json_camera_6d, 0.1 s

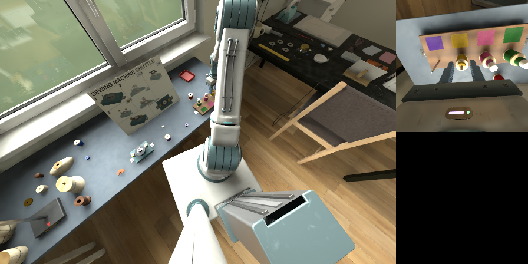R 105 -286 897, 0 42 91, -74 61 -28, 38. Base. Camera 763, 0 -43 -91
{"arm": {"position": [0.105, -0.286, 0.897], "rotation": [0.669, 0.674, -0.314, -0.743, 0.607, -0.280], "gripper": 0.038}, "base": [0.000, 0.000, 0.000]}

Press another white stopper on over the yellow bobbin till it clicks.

{"arm": {"position": [0.103, -0.291, 0.883], "rotation": [0.669, 0.674, -0.314, -0.743, 0.608, -0.280], "gripper": 0.038}, "base": [0.000, 0.000, 0.000]}
